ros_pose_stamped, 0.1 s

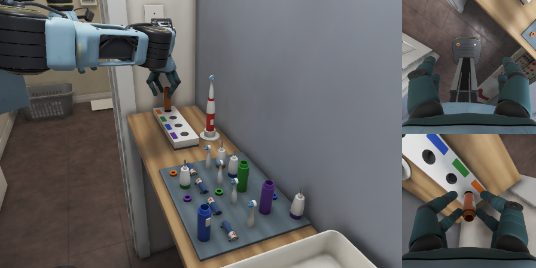R 590 -94 115, 0 0 -100, -22 98 0, 38, tips 19 -27 131, 19 27 131, -19 19 130, -19 -19 130. L 283 -34 278, 0 0 -100, 0 -100 0, 112, tips 19 66 131, 19 -66 131, -19 -66 131, -19 66 131. Base. Camera -175 -763 494, 73 48 -48, 56 -83 2
right_pose: {position: {x: 0.5903, y: -0.0944, z: 0.1153}, orientation: {x: -0.111, y: 0.994, z: 0.001, w: 0.002}}
right_gripper: {position: 0.0383}
right_thumb: {thumb_x: 0.0186, thumb_y: -0.0274, thumb_z: 0.1311}
right_index: {index_x: 0.0186, index_y: 0.0271, index_z: 0.1308}
right_middle: {middle_x: -0.0186, middle_y: 0.0194, middle_z: 0.1296}
right_ring: {ring_x: -0.0186, ring_y: -0.0194, ring_z: 0.1297}
left_pose: {position: {x: 0.2833, y: -0.0344, z: 0.2777}, orientation: {x: -1.000, y: 0.000, z: 0.001, w: 0.001}}
left_gripper: {position: 0.1117}
left_thumb: {thumb_x: 0.0186, thumb_y: 0.0661, thumb_z: 0.1310}
left_index: {index_x: 0.0186, index_y: -0.0661, index_z: 0.1310}
left_middle: {middle_x: -0.0186, middle_y: -0.0661, middle_z: 0.1310}
left_ring: {ring_x: -0.0186, ring_y: 0.0661, ring_z: 0.1310}
base: {forward: 0.0000, left: 0.0000, turn_left: 0.000}

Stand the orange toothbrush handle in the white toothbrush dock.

right_pose: {position: {x: 0.5902, y: -0.0959, z: 0.1066}, orientation: {x: -0.108, y: 0.994, z: -0.002, w: 0.003}}
right_gripper: {position: 0.0384}
right_thumb: {thumb_x: 0.0186, thumb_y: -0.0272, thumb_z: 0.1312}
right_index: {index_x: 0.0186, index_y: 0.0279, index_z: 0.1314}
right_middle: {middle_x: -0.0186, middle_y: 0.0119, middle_z: 0.1270}
right_ring: {ring_x: -0.0186, ring_y: -0.0119, ring_z: 0.1270}
left_pose: {position: {x: 0.2832, y: -0.0344, z: 0.2777}, orientation: {x: -1.000, y: 0.000, z: 0.001, w: 0.001}}
base: {forward: 0.0001, left: 0.0002, turn_left: 0.000}
